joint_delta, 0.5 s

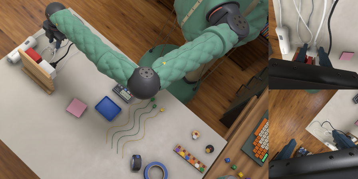R joints 119 44 -91 115 -64 98 -107, 629 -132 449, 0 0 -100, 0 100 0, 110. L joints 104 27 -110 94 91 -77 101, 847 64 158, 13 10 -99, -59 81 0, 34. Torso joints 611. Camera 841 799 1388, -24 -33 -92, -96 24 16

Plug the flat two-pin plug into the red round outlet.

R501500500501501500501500 L488476501449498506475466
